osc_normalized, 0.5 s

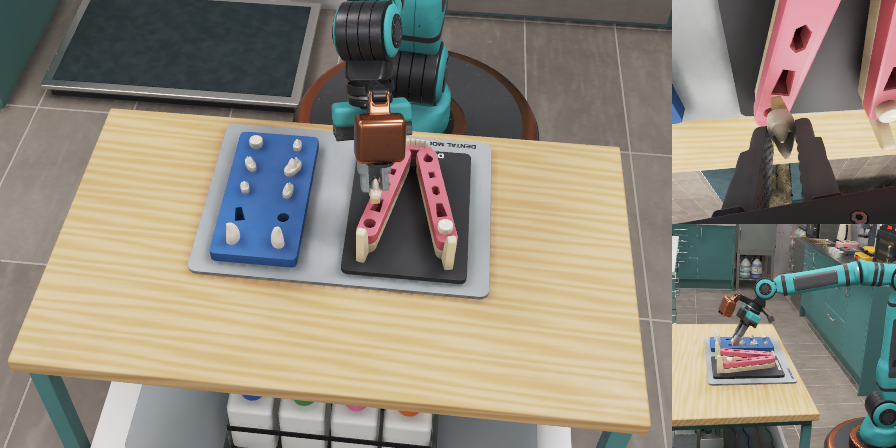R 716 83 966, 46 20 -87, -41 91 -1, 18. Camera 1652 317 1983, -62 -20 -76, -29 96 -1

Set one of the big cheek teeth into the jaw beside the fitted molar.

[-0.105, 0.471, -0.069, 0.002, -0.004, -0.007, 0.75]
